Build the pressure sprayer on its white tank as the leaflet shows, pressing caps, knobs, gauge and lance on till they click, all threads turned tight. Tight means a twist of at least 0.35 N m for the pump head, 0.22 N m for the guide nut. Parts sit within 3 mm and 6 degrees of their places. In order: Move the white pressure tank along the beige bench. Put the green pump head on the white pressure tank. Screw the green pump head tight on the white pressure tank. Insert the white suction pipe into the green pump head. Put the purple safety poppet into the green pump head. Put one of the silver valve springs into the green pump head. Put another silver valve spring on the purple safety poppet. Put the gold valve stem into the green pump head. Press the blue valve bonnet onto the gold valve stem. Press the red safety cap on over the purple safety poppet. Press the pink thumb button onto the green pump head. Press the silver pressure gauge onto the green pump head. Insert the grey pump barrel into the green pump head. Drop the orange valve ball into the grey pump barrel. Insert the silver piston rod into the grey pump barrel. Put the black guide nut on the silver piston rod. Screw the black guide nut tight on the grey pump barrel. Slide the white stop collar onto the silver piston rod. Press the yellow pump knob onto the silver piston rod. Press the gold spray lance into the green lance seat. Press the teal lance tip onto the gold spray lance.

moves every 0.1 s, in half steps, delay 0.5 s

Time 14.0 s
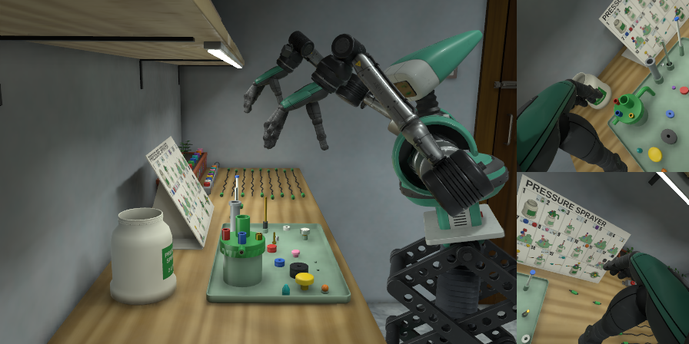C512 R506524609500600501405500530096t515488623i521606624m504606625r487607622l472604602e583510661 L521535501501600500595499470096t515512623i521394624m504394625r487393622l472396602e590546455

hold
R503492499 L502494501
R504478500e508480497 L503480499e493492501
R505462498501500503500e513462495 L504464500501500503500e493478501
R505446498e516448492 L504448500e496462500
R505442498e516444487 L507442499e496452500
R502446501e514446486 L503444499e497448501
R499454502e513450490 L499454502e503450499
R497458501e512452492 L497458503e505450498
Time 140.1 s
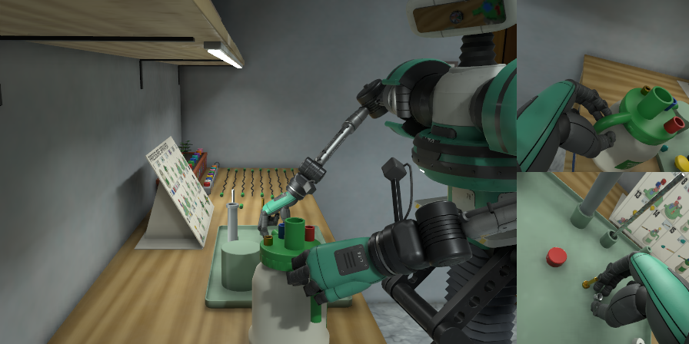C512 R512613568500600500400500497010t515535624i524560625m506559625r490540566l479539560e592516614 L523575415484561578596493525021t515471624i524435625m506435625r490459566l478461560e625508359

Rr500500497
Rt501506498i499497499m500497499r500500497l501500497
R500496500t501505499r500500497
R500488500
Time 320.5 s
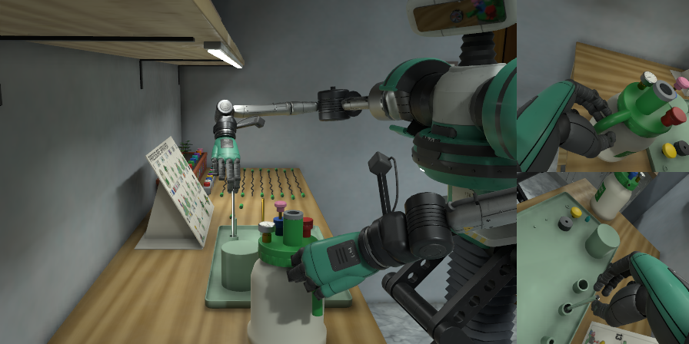C512 R482576561500600500513500401013t515533625i523561625m506562625r490540566l479539560e557521601 L523575420495559580597483519021t515471624i524435626m506435626r490460566l478461559e624512359

hold
Rt500506500i500495500m500495500
hold
Rt500506500i500495500m500495500
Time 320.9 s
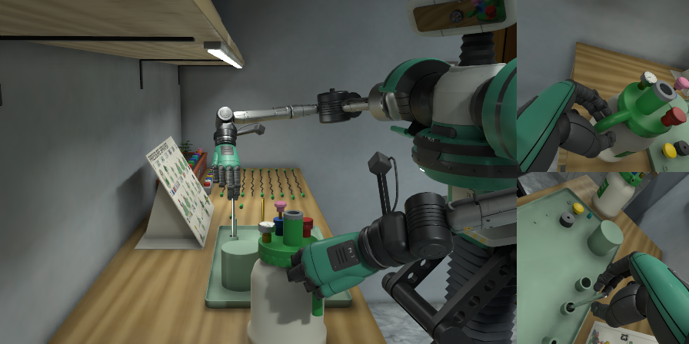C512 R482579561500600500513500401014t515532625i523561625m506562625r490540566l479539560e557522601 L524575420495559580597483519021t515471624i524435626m506435626r490460566l478461559e624512359

Rt500505500i500495500m500495500
Ri500494500m500495500
Rt501503499i500498499m500499499
Rt501505498i499498499m500499499r500500498l500500499
Rr500500497l500500497
R500496500t501506499i499496499m500497500r500500497
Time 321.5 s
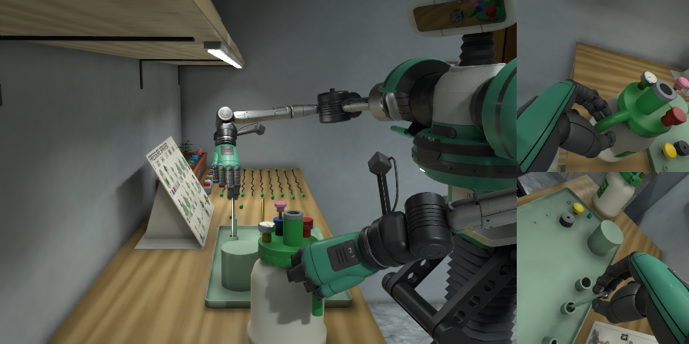C512 R482579561500600500513500401003t515538625i524556626m506556626r490540566l479539560e557522601 L523575420495559580597483519021t515471624i524435626m506435626r490460566l478461559e624512359

R500488500t501505499m500497499r500500497l500500497
R500470500
R501446498
R511432483500502500500r500501499l501501499
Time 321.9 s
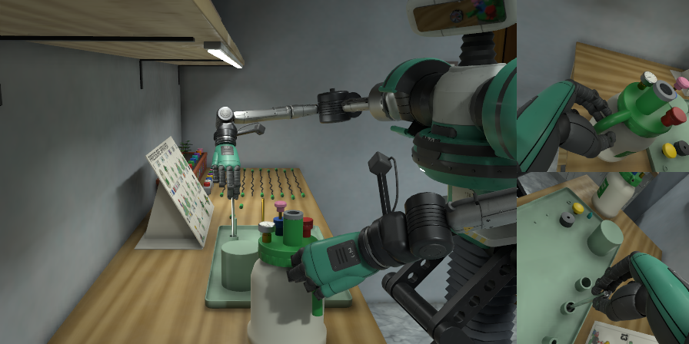C512 R482579561500600500513500401000t515540625i524554626m506554625r490540566l479539559e557522601 L523575420495559580597483519021t515471624i524435626m506435626r490460566l478461559e624512359

R526428457500504500500e520476515
R543436433501508498500e525478517
R551444417501512498500e527480518
R554454410500514500500
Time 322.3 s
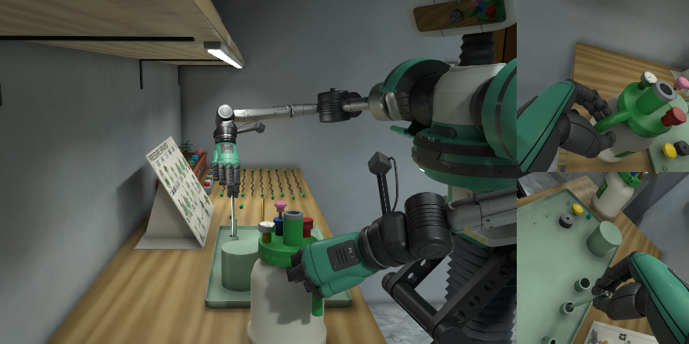C512 R482575561500600500513500401000t515540625i524554626m506552625r490540562l478539556e557520601 L523575420495559580597483519021t515471624i524435626m506435626r490460566l478461559e624512359

R551456406498514499500
R549452408498514499500
R547450407500516500500
R545448406500516500500
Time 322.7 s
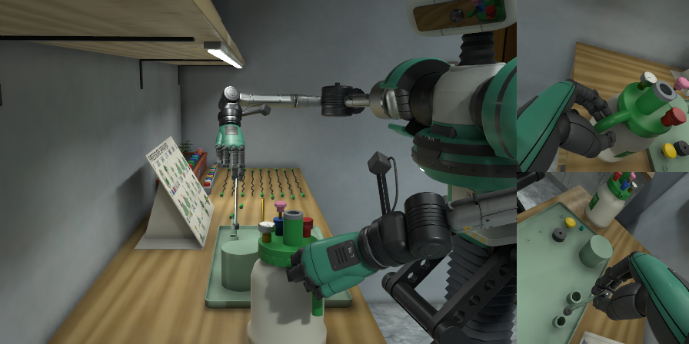C512 R487563554500600500510500400000t515541625i524554626m506552625r490541561l479540555e560517604 L523575420495559580597483519021t515471624i524435626m506435626r490460566l478461559e624512359

R541448405498514499500
R539448406498514499500
R536446407498514499500e459482473
R532446405500514500500
